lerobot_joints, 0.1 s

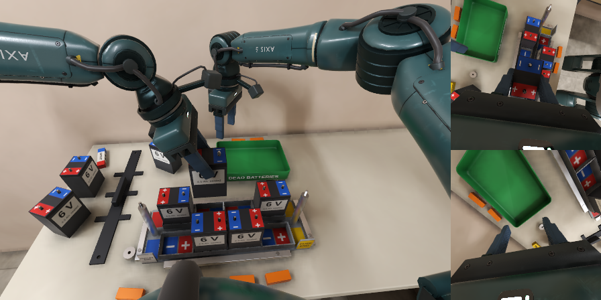R joints 107 13 -118 60 -62 79 -16, 579 -99 146, -2 1 -100, -83 56 3, 67. L joints 118 25 -109 108 -57 53 -23, 389 -27 207, -4 -43 -90, -100 9 1, 47. Torso joints 351. Base. Head -10 42. Camera 113 -15 485, 73 -13 -67, -17 -98 0
{"right_j1.pos": 106.8, "right_j2.pos": 12.7, "right_j3.pos": -117.9, "right_j4.pos": 60.0, "right_j5.pos": -61.9, "right_j6.pos": 78.9, "right_j7.pos": -15.5, "right_grip.pos": 61, "left_j1.pos": 117.9, "left_j2.pos": 24.9, "left_j3.pos": -108.9, "left_j4.pos": 107.8, "left_j5.pos": -57.1, "left_j6.pos": 53.5, "left_j7.pos": -23.5, "left_grip.pos": 43, "t1.pos": 350.5, "forward.pos": 0.0, "left.pos": 0.0, "turn_left.pos": 0.0, "pan.pos": -10.0, "tilt.pos": 42.0}

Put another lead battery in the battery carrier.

{"right_j1.pos": 105.5, "right_j2.pos": 10.4, "right_j3.pos": -117.8, "right_j4.pos": 54.1, "right_j5.pos": -61.7, "right_j6.pos": 79.9, "right_j7.pos": -16.9, "right_grip.pos": 61, "left_j1.pos": 114.4, "left_j2.pos": 24.3, "left_j3.pos": -112.7, "left_j4.pos": 109.3, "left_j5.pos": -62.1, "left_j6.pos": 48.0, "left_j7.pos": -22.4, "left_grip.pos": 34, "t1.pos": 350.2, "forward.pos": 0.0, "left.pos": 0.0, "turn_left.pos": 0.0, "pan.pos": -10.0, "tilt.pos": 42.0}
